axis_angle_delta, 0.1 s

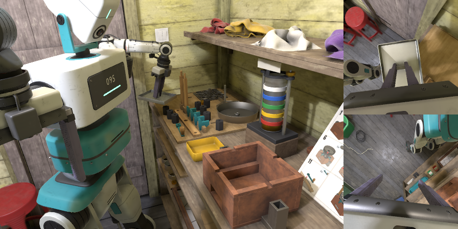R 240 -400 1138, 0 0 -100, 34 94 0, 128. L 58 573 967, -29 1 -96, 20 98 -5, 27. Base. Camera 557 -631 1403, -30 87 -40, 95 30 -7

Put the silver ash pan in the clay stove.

right position: 0.0 0.0 0.0; rotation: 0.96 -0.05 0.27 0.1
left position: 3.5 -4.5 0.5; rotation: -0.12 0.08 0.99 3.5; gripper: 1.7
base: 0.0 0.0 0.0
